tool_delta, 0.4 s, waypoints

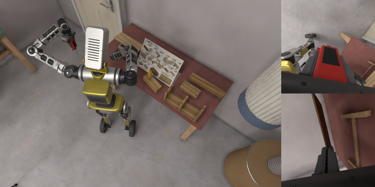R -153 1469 1222, 60 26 76, -17 97 -20, 2. L -576 1180 1021, -2 100 -1, 42 2 91, 42. Base. Camera 1580, -2 90 43, 100 2 0

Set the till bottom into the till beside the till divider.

R508467434487502525498 L500500499500500500490 B500500500
